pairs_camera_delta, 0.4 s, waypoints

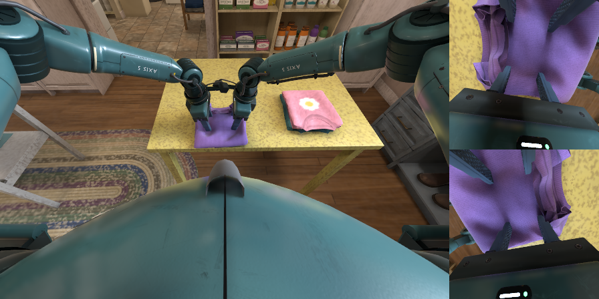R 36 -110 622, -18 45 88, 2 -89 46, 54. L -59 -106 620, 17 44 88, -3 89 -45, 54. Base. Head 0 56. Camera 1281, 0 -56 -83

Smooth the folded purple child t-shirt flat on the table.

R: position x=+0 y=-5 z=+5 rotation rx=-1.3 ry=+0.0 rz=+0.1 grip=+12 | L: position x=+0 y=-4 z=+5 rotation rx=-1.2 ry=+0.0 rz=-0.1 grip=+12 | base forward=+0 left=+0 turn_left=+0.0
